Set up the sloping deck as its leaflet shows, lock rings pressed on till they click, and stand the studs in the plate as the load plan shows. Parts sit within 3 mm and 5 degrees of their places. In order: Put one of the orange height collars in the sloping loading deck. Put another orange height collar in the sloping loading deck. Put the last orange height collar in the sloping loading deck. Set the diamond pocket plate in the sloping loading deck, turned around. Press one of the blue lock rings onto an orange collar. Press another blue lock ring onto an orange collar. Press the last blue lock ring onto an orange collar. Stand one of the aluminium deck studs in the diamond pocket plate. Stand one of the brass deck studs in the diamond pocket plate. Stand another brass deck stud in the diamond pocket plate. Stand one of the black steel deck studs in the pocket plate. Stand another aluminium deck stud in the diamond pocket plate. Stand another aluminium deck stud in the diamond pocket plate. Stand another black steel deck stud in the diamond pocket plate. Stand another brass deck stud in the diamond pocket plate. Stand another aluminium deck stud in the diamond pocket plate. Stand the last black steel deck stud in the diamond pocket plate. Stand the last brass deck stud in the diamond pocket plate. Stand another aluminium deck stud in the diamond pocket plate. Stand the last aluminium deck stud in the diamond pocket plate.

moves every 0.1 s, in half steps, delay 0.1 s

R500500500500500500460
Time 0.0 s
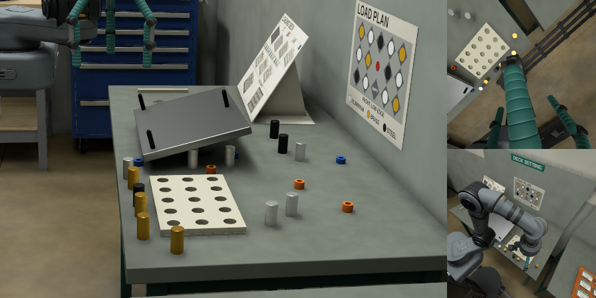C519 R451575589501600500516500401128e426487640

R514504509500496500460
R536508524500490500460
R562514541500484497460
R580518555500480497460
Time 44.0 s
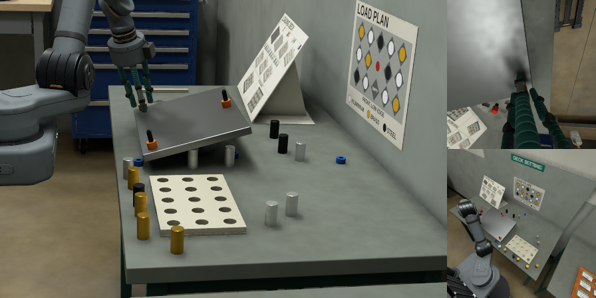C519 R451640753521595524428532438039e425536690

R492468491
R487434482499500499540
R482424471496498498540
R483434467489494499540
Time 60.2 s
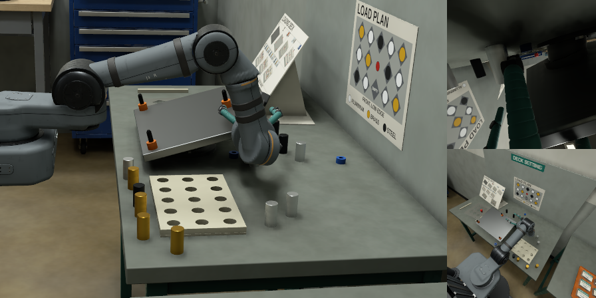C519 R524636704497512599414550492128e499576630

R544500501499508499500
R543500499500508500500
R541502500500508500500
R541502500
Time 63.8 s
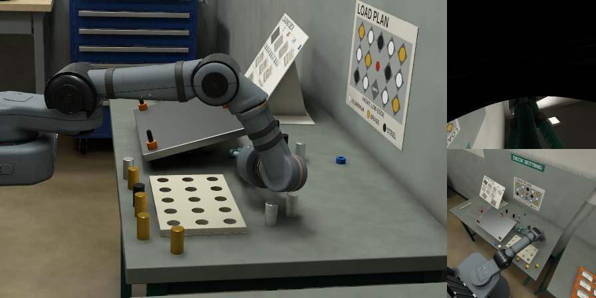C519 R516647674472521594427559465006e501586609

R490508539
R488512552
R488512549
R488512546500502503500
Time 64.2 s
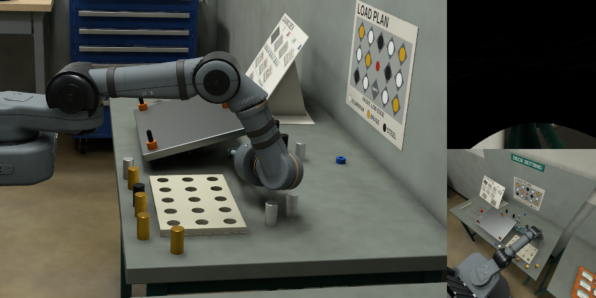C519 R515648680472521594427559465006e501586614

R488510546
R489510545
R489510545
R488510541
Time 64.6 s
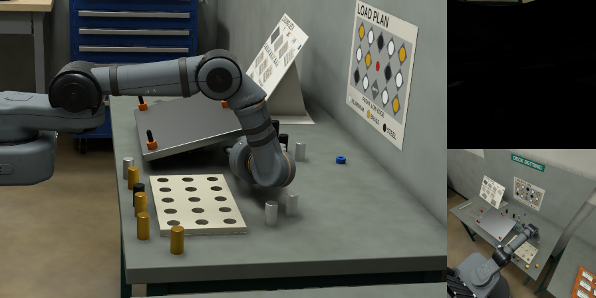C519 R512651690473520594426558466006e502587621

R488508538
R488508538
R488508538
R496508531
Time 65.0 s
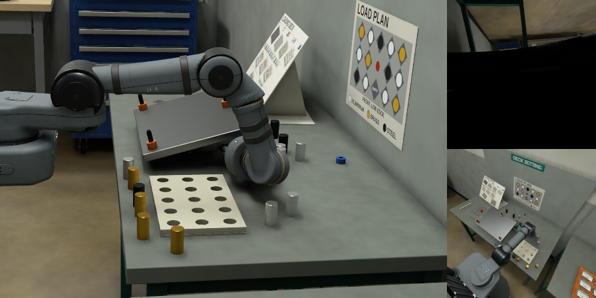C519 R510653699473520594426558466006e502587628

R503506524
R511502515
R517500509
R522500507
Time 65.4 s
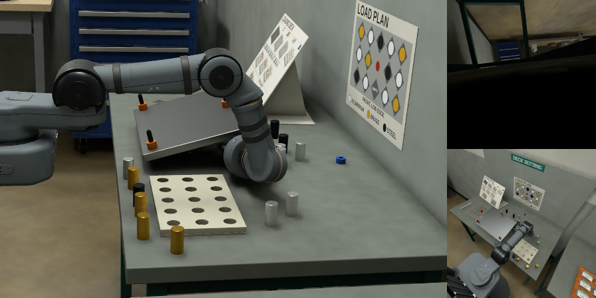C519 R510654705473520594426558466006e502589633

R525502507
R529502508
R536500510
R539500510
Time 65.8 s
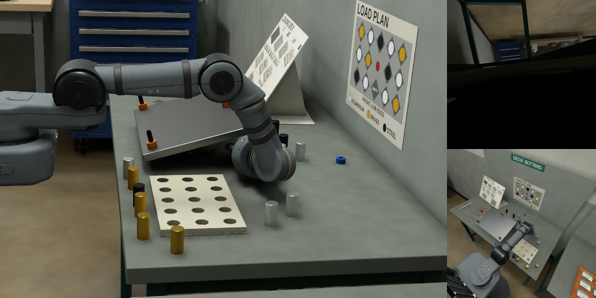C519 R516654706472520594427558466006e502592634

R541500512
R541500512
R536502507
R525498488
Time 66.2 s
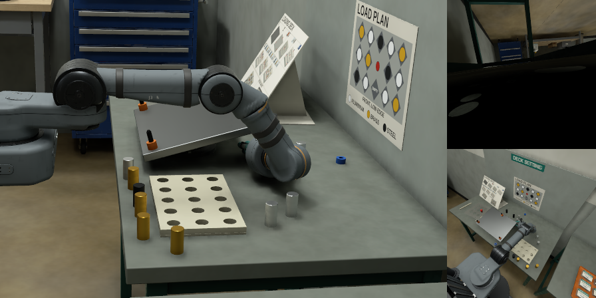C519 R524654708472520594427558465006e502599635

R516492464
R517488444
R517486438
R518486440
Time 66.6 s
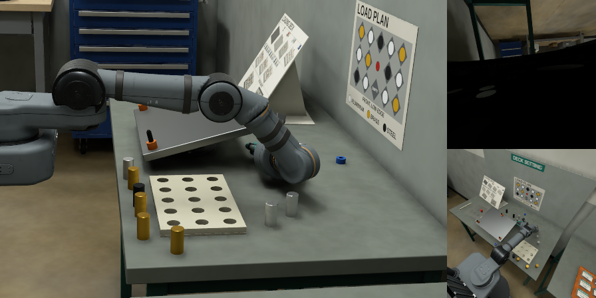C519 R528652702472521594427558466006e502602630

R515488448
R509494468
hold
hold
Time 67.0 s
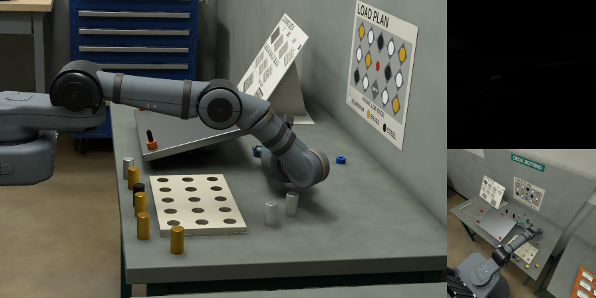C519 R531650691473521594426559466006e502603623

hold
hold
hold
R501484510489500497500
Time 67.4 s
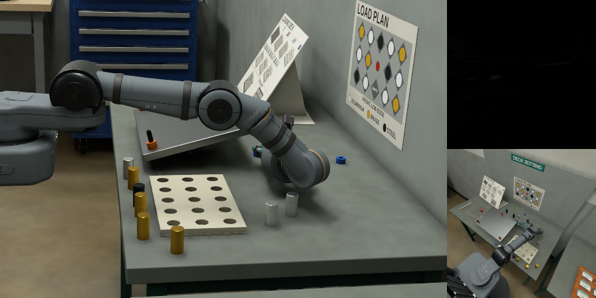C519 R531650691473520594426559466006e502603623

R503470519476500492500
R502460523468500489500
R502460520462500488500
R503454521461498490500
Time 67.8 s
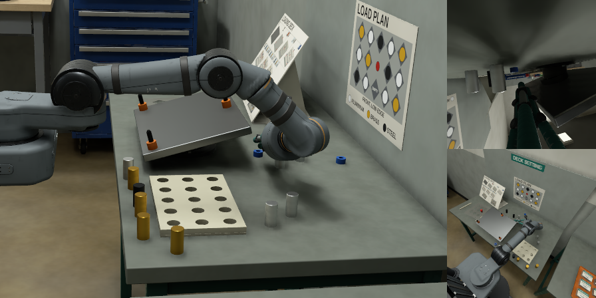C519 R531644695475538589430556456006e502588627

R505452520462498488500
R504460513462500488500
R504470504462500488500
R506480497464500490500
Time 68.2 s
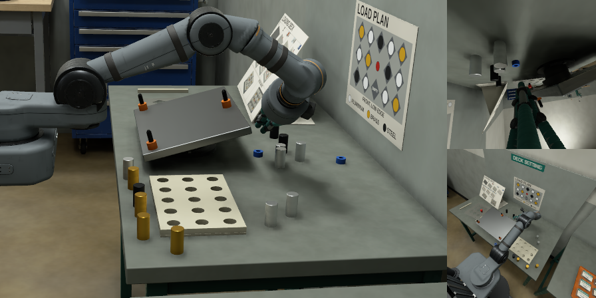C519 R532635699479563574434547442006e495568636

R507488493464498490500
R505496487462498488500
R504504483462500488500
R502510479462500488500
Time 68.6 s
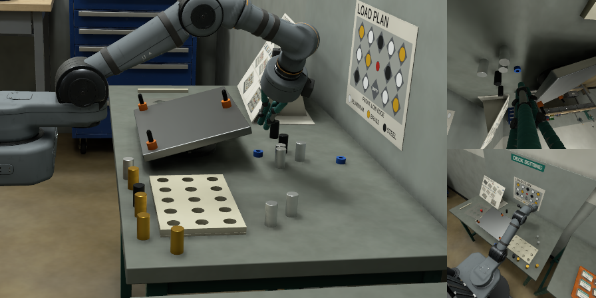C519 R533633697485583554437534430006e490560644

R504516475462500488500
R504522472461500490500
R503524468461498490500
R502526466462498488500
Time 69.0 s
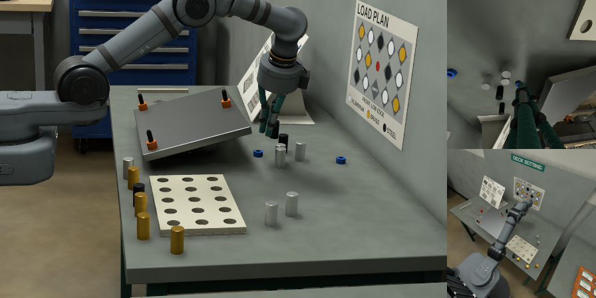C519 R534637691492595529439518423006e485556651

R500528465464500490500
R499528469468500491500
R501528475472500493500
R499532484483498496500
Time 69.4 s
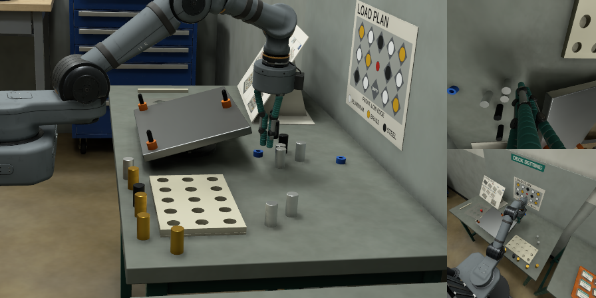C519 R534642684499600505440503420006e482555658

R497534494
R499524499499500499500
hold
hold
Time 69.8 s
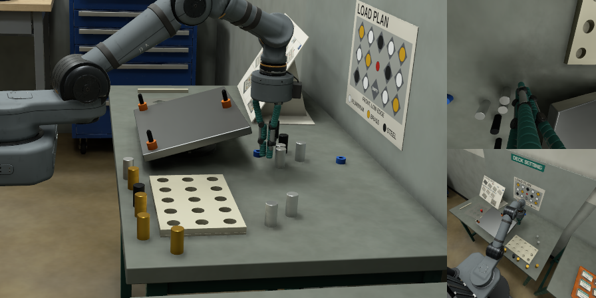C519 R534648682500600500440500420006e483557661

hold
hold
R500494500e503494494
R500480500e503482494
R501466499e501468499
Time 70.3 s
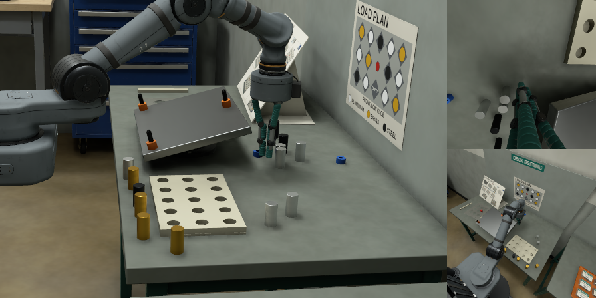C519 R534647683500600500440500420006e483556661

R500454500e500458500
R499448501e499454499
R499450499e499456499
R501458499e500460500
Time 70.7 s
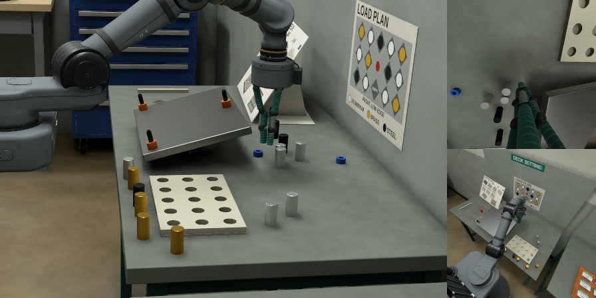C519 R534638683501600500440500420006e482548660

R500462500e501462501
R500462500e501462501
R500460500e500462500
R500464500e503462500
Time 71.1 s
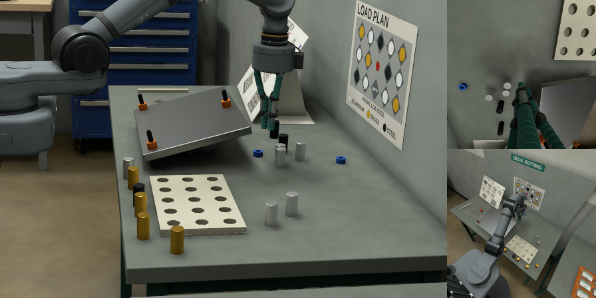C519 R534629682500600500440500420006e482539660

R500462500e503460500
R500458500e501458501
R500458500e500458500
R500464500e501462501
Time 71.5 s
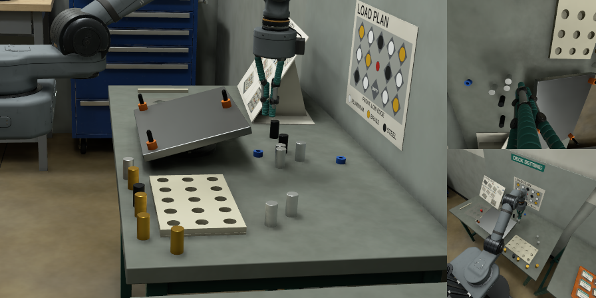C519 R534620682500600500440500420006e482531660

R500474500e504466502
R500488500e503480500
hold
hold
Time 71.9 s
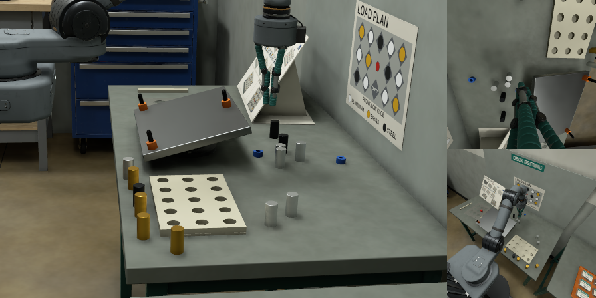C519 R534615682500600500440500420006e483524660

hold
hold
B500502500
B500511500
B500524500
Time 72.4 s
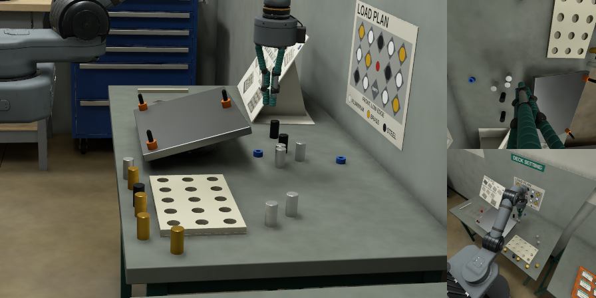C519 R534615683500600500440500420006e483524660

B500537500
B500548501
B500556501
B500561501
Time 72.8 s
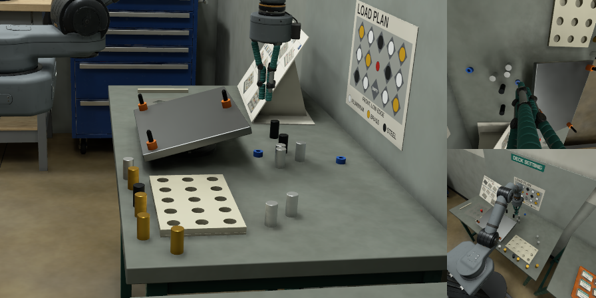C519 R531615697500600500440500420006e480524675

B501564501
B501563501
B500560500
B500553500
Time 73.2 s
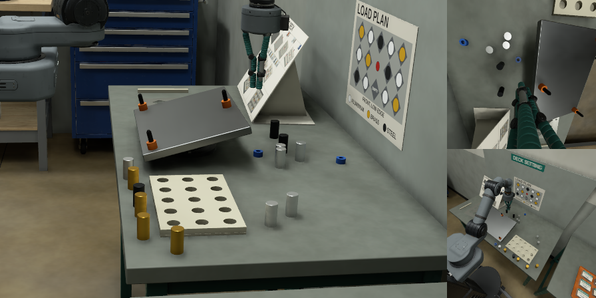C519 R527615724500600500440500420006e476524702

B500544500
B500533501
B500520501
hold
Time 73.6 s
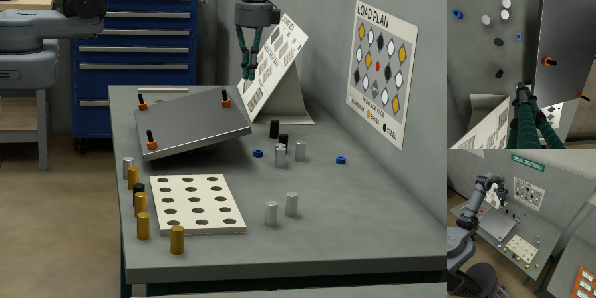C519 R524615744501600499440500420006e473524721

hold
hold
hold
hold
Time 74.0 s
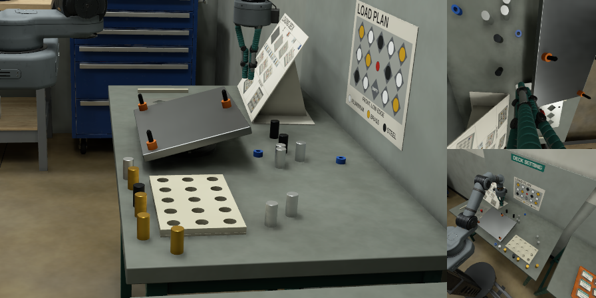C519 R523615745500600500440500420006e472524723

hold
hold
R497500503500502500536
R485504519500510500500
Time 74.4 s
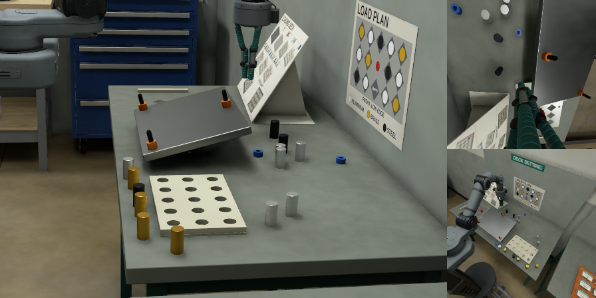C519 R523615745500600500440500420006e472524723

R470508541500518500500
R455510560499526499500
R444510570499532499500
R441512575499536499500
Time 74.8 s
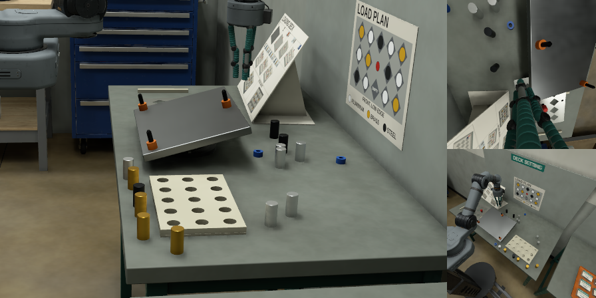C519 R518616753501600500431500428025e469522728

R441512575499536499500
R441514575499536499500
R443512574499536499500
R443512574499534499500
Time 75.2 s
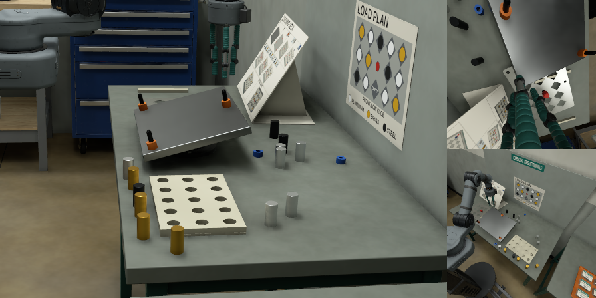C519 R505619769501600498414500448042e461521739

R443512574499534499500
R443514574500536500500
R443514574500536500500
R446516568499534499500
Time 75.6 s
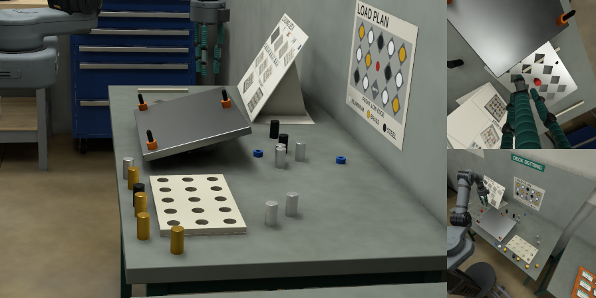C519 R493622785501600497404500473042e454523751

R452520563499532499500
R466532542501522499500
R483544520
R496544504
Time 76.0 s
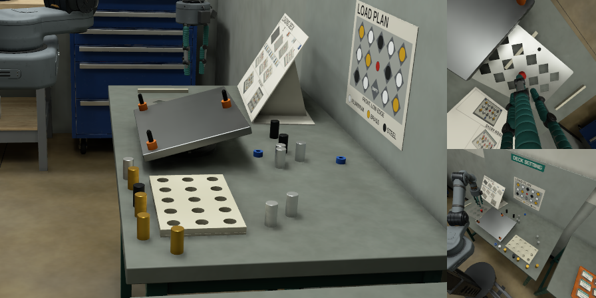C519 R483627798501600496400501495042e449527761

R500536500500500500500
R500520500
hold
hold
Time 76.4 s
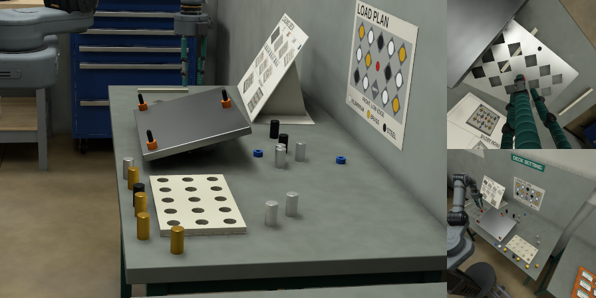C519 R482634798501600496400501496042e449531763

hold
hold
hold
R501530499501500501500
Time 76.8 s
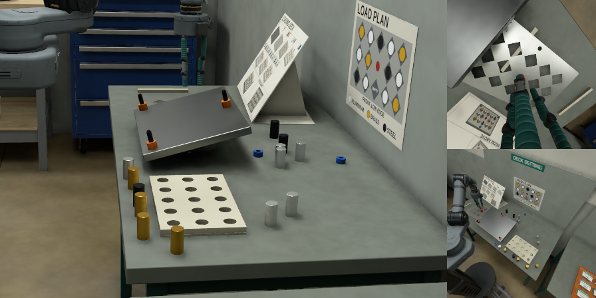C519 R482634798501600496400501495042e449531763

R501558499
R503568497
R501560499
R499548499500500500500
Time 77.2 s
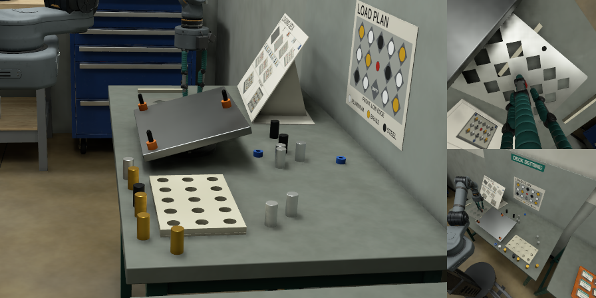C519 R483645798500600496400500495042e452537765

R497536497
R499520499
hold
hold
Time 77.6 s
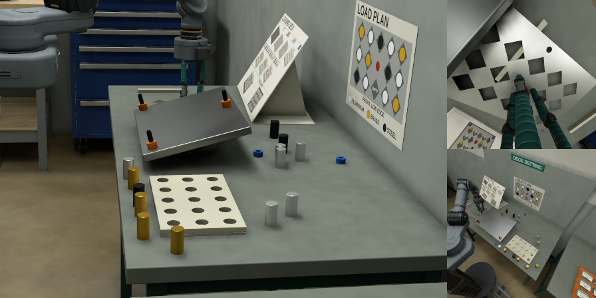C519 R482652798500600496400500495042e453542766

R500500500500500500473
hold
hold
hold
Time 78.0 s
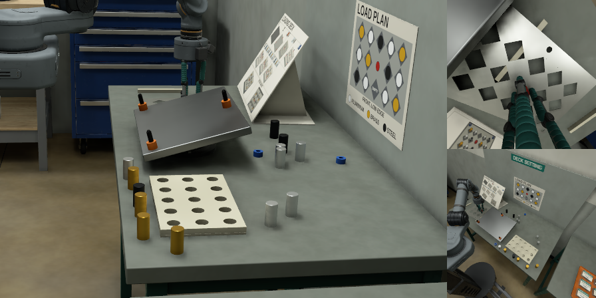C519 R482652798500600496400500495031e453542766

hold
hold
hold
hold
R499488499503500500500
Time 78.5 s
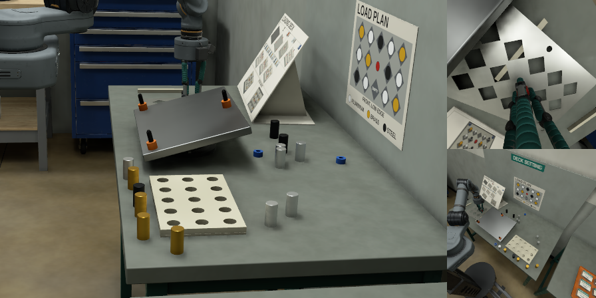C519 R483652798500600496400500495027e453542766

R499476499504500502500
R501464501506500500500
R501462504506500500500
R495466524
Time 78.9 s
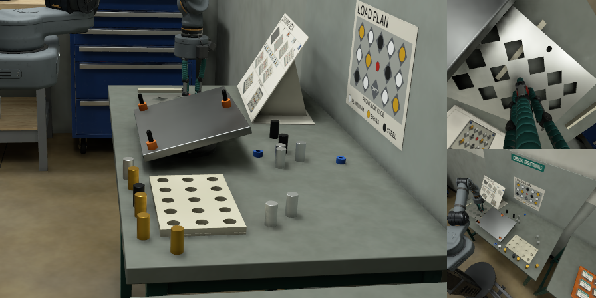C519 R483649798500600499400500495027e453539764

R492476545
R489488562
R488494567
R488494567
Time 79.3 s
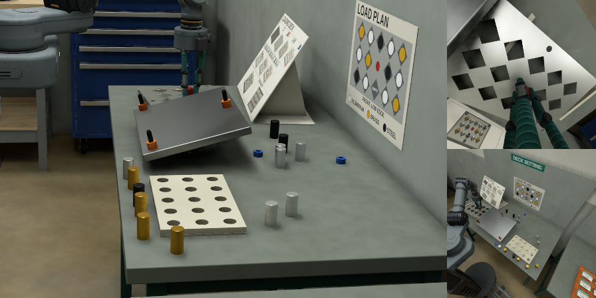C519 R481645806499600499400499496027e451541768

R488486567
R484466563503492497500
R478442556503482494500
R473424541503472492500
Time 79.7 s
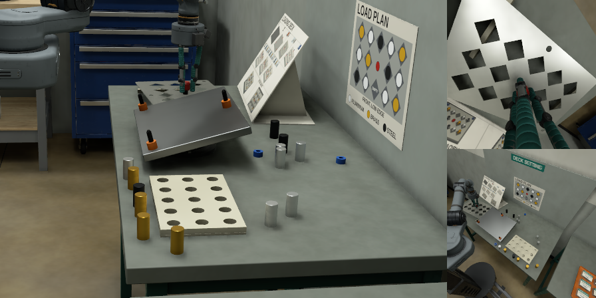C519 R478644820499600499400499493027e446551775

R472418526502466493500
R477426507500464494500
R483438496499464496500
R488446487499464496500
